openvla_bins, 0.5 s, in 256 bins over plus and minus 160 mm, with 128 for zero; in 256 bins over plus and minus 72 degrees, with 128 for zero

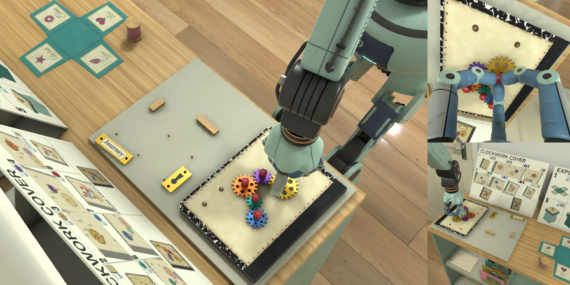R 125 59 971, -4 51 86, 57 72 -40, 8, tips 0 -12 132, 11 6 132, -10 6 132. Camera 1713, 3 -51 -86

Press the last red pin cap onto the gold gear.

130 132 128 128 128 128 0 128 128 128 128 128 128 128 128 128
